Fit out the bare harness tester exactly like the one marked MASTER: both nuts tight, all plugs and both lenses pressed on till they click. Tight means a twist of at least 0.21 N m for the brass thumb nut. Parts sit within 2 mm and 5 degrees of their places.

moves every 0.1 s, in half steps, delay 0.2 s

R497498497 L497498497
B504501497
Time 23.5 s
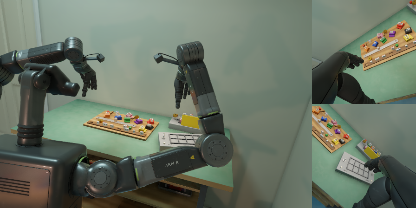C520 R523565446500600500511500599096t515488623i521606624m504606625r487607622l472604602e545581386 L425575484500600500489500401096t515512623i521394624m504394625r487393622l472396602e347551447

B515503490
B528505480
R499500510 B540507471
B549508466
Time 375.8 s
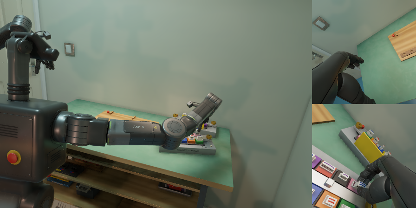C520 R565625509501600500498500600006t514535624i523556626m506556625r490543556l478542551e519593429 L363559507500600500486500401096t515512623i521394624m504394625r487393622l472396602e292550493

R499502504508504503500
R497502501
R496504499
R497506497
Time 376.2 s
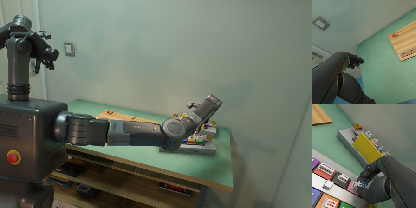C520 R565625510499600504500496600006t514535624i523556626m506556625r490543556l478542551e519594428 L363559507500600500486500401096t515512623i521394624m504394625r487393622l472396602e292550493

R496506499
R499506497
R499506497
hold
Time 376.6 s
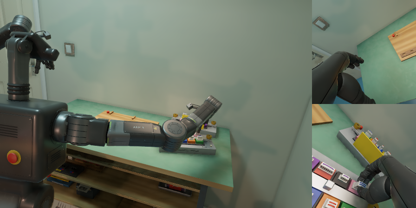C520 R565627510499600504500496600006t514535624i523556626m506556625r490543556l478542551e519594427 L363559507500600500486500401096t515512623i521394624m504394625r487393622l472396602e292550493

hold
hold
R499514497498500499500e501496498
R501522498496500499500
R501528496
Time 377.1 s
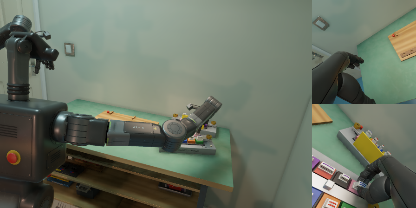C520 R565627510499600504500496600006t514535624i523556626m506556625r490543556l478542551e519594427 L363559507500600500486500401096t515512623i521394624m504394625r487393622l472396602e292550493

R501532498
R503530499
R501524496t504521492
R501514498
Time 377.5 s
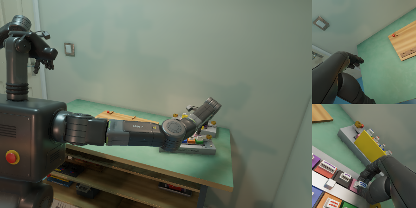C520 R565629510500600504500496600006t514535624i523555625m506556625r490543556l478542551e519594427 L363559507500600500486500401096t515512623i521394624m504394625r487393622l472396602e292549493

R499504497
R499498497
R497494497
hold
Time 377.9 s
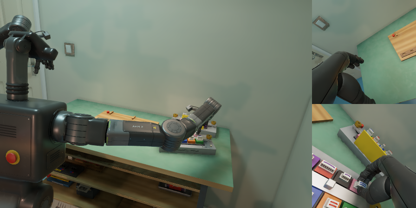C520 R565629510500600504500496600006t514535624i523555625m506556625r490543556l478542551e519594427 L363560507500600500486500401096t515512623i521394624m504394625r487393622l472396602e292549493

hold
hold
Rt501511497i499494498m500494498
Rt500499500i500499500m500499500
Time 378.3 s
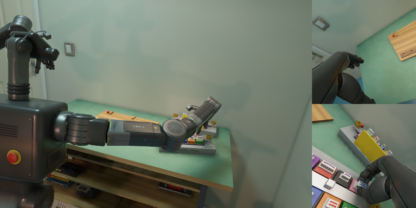C520 R565629510499600503500497600006t514535624i523556626m506556625r490543556l478542551e519594427 L363559507500600500486500401096t515512623i521394624m504394625r487393622l472396602e292549493

Ri500501500m500501500
Rt500499500i500502500m500502500
Rt500498499i500502499m500502499
Rt500497500i500502500m500502500
R498496499t501495500i500507499m500506499r500498504l500499503
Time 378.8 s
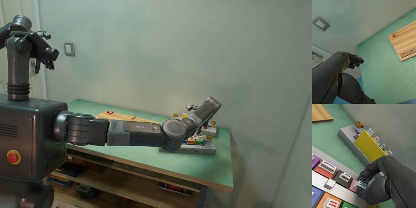C520 R565628510500600503500497600011t514533624i523558626m506559626r490543556l478542551e519594427 L363559507500600500486500401096t515512623i521394624m504394625r487393622l472396602e291549493

Rt501498501i500506500r500499504
Ri500504500m500504500r500498507l501498506
Rm500501500r500500504l501499503
R494482500500498500500t500497500i500503500m500503500r500500504
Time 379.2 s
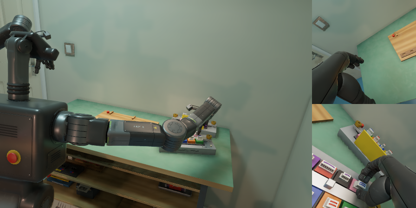C520 R565628510499600503500497600020t515529624i523564625m506564625r490542559l478541553e519594427 L363559507500600500486500401096t515512623i521394624m504394625r487393622l472396602e291549493

R489458500500494500500t500496500r500500502l500500502
R461444507500484500500r500500502
R417452517500476500500r500500502
R381466526498470499500r500500502l500500502
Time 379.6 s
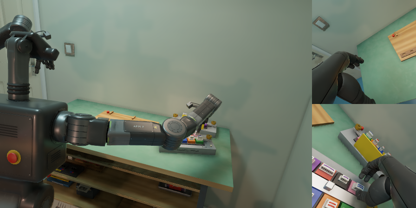C520 R564624510499600503497497600025t515527624i523567625m506567625r490541564l478539557e519593428 L363559507500600500486500401096t515512623i521394624m504394625r487393622l472396602e291549493

R365482528498470499500r500499501
R360494531500472500500r500499501
R359500533499474502500l501500501e500502500
R357506532499474502500
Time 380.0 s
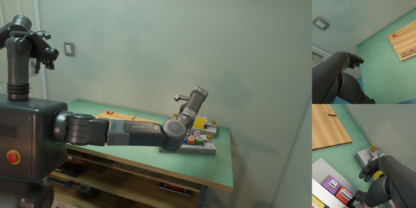C520 R541618516500600502478498598027t515526624i523567625m506568625r490541566l478539559e519593426 L363559507500600500486500401096t515512623i521394624m504394625r487393622l472396602e291549493

R357508532500474500500
R358514530500474500500
R360516531499474502500
R359522533499474502500
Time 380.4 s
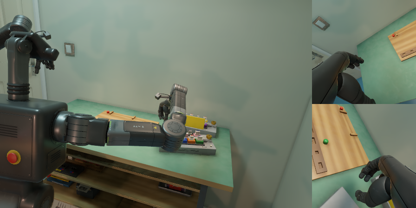C520 R514620523500600501461499592027t515526624i523567625m506568625r490540566l479539560e519594427 L363559507500600500486500401096t515512623i521394624m504394625r487393622l472396602e292549493

R362528532500474500500e483522553
R369536530500474500500e480522557
R376544526500472500500e477524558
R403552521500474500500
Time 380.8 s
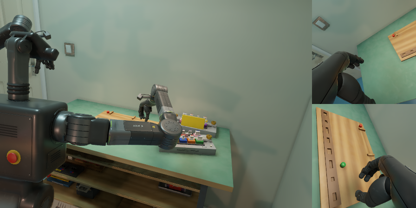C520 R486625530500600500445500584027t515526624i523567625m506568625r490540566l479539560e516598437 L363559507500600500486500401096t515512623i521394624m504394625r487393622l472396602e292549493

R438554512500478500500
R473542505502488501500
R492522499500494500500
hold
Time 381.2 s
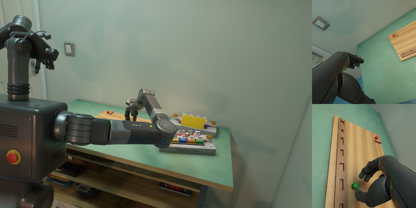C520 R470636534500600500432500573027t515526624i523567625m506568625r490540566l479539560e512603446 L363560508500600500486500401096t515512623i521394624m504394625r487393622l472396602e292549493

R499498497500500500500
hold
R498500499
R501510503
R501520503
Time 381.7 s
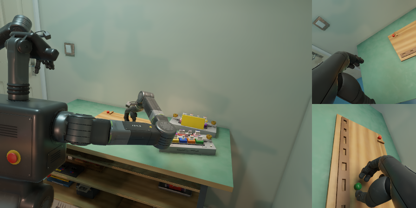C520 R469638534500600500431500573027t515526624i523567625m506568625r490540566l479539560e512604446 L363559507500600500486500401096t515512623i521394624m504394625r487393622l472396602e292549493

R501520503
R500512500t500503500i500497500m500498500
R498506499t500509500i500495500m500492500
R499504497t500505500i500495500m500493500
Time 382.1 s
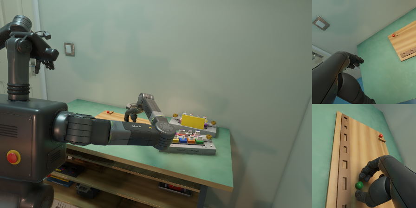C520 R470641535500600500431500573027t515526624i523567625m506568625r490540566l479539560e512606446 L363559507500600500486500401096t515512623i521394624m504394625r487393622l472396602e292549493

Rt500505500i500495500
Rt500504500i500495500m500496500
Rt501505499i500498499m500498499
Rt501513496i499494498m500494498r500500497l500500498
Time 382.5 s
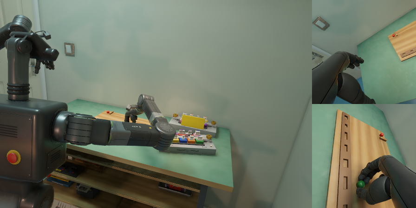C520 R470642535500600500431500573015t515532624i523562626m506561625r490540566l479539560e512606446 L363559507500600500486500401096t515512623i521394624m504394625r487393622l472396602e292549493

R498498499t502521492i499491496m500491496
R501484496t502521492i498489496m499491496l501500497
R505462491i498488496m499489495r500500497l501500497
R524442475r500500497
